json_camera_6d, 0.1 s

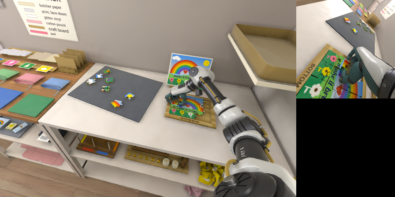R 151 32 809, -5 76 65, -96 -21 17, 24, tips 16 20 107, 17 73 108, 6 45 63, -10 43 56, -22 42 51. Base. Head -35 38. Camera 579, 5 -73 -68
{"arm": {"position": [0.151, 0.032, 0.809], "rotation": [-0.266, 0.618, -0.740, -0.963, -0.210, 0.172], "gripper": 0.024, "thumb": [0.016, 0.020, 0.107], "index": [0.017, 0.073, 0.108], "middle": [0.006, 0.045, 0.063], "ring": [-0.010, 0.043, 0.056], "little": [-0.022, 0.042, 0.051]}, "base": [0.000, 0.000, 0.000], "head": [-0.619, 0.670]}

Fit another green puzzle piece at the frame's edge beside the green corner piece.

{"arm": {"position": [0.151, 0.032, 0.809], "rotation": [-0.266, 0.615, -0.742, -0.962, -0.216, 0.166], "gripper": 0.008, "thumb": [0.017, 0.033, 0.103], "index": [0.019, 0.060, 0.103], "middle": [0.006, 0.045, 0.063], "ring": [-0.011, 0.043, 0.056], "little": [-0.022, 0.042, 0.051]}, "base": [0.000, 0.000, 0.000], "head": [-0.618, 0.670]}
